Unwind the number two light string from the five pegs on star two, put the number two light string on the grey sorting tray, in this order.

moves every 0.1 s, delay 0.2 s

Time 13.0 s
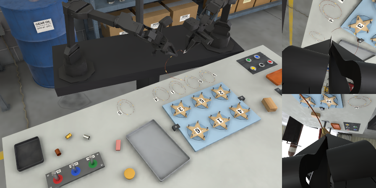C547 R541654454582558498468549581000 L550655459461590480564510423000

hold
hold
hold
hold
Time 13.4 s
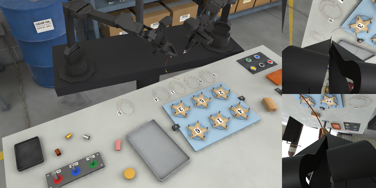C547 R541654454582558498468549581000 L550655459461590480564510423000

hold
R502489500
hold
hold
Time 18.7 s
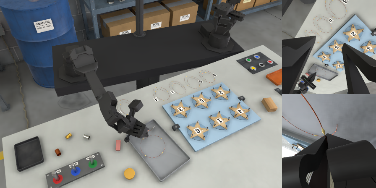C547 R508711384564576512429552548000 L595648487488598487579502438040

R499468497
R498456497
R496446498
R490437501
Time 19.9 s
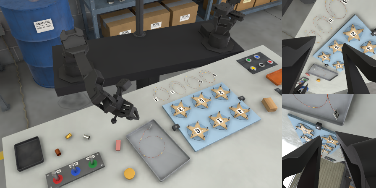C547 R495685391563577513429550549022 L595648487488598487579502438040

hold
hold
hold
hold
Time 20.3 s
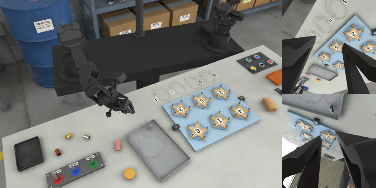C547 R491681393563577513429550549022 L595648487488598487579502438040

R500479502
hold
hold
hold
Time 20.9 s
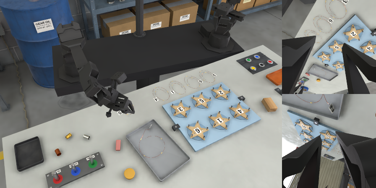C547 R491681393563577513429550549022 L595648487488598487579502438040

done
